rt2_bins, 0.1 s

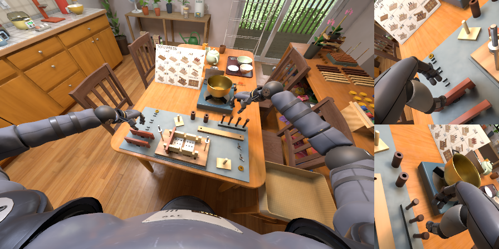R 637 -231 183, 0 0 -100, 82 57 0, 34, tips 15 22 125, 24 71 125, 6 71 126, -10 40 66, -21 39 59. L 509 306 136, -1 0 -100, -96 28 1, 30, tips 15 -24 124, 23 -70 126, 7 -69 125, -10 -40 66, -21 -39 59. Base. Camera 123 6 701, 59 5 -81, 8 -100 0

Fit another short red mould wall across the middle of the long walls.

0 128 128 128 128 128 128 165 128 128 128 128 128 128 128 128 128 128 128 128 128 128 128 128 130 118 128 129 132 176 128 128 128 128 128 128 128 128 128 128 128 128 128 128 128 128 128 128
